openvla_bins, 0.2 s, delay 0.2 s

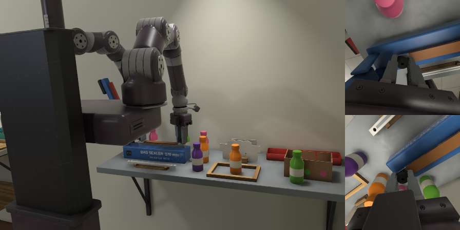R 43 112 1323, 6 98 20, -66 -11 74, 24. L -150 106 1406, 6 98 19, 66 11 -74, 24. Base. Camera 472, -6 -98 -20

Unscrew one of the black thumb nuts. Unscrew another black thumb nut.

128 128 128 133 190 140 100 128 128 128 132 189 140 107 128 128 128
